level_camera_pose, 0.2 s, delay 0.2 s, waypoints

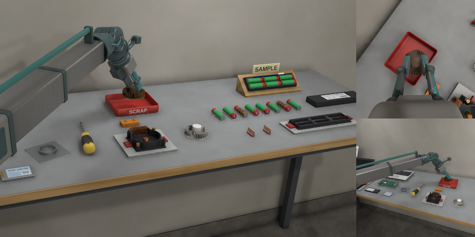R -102 607 1559, 30 80 52, 87 0 -50, 26. Camera 1501, 3 42 91, 100 -7 0
R475652640530580552587500450026

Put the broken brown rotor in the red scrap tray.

R473656646529580553587500451000
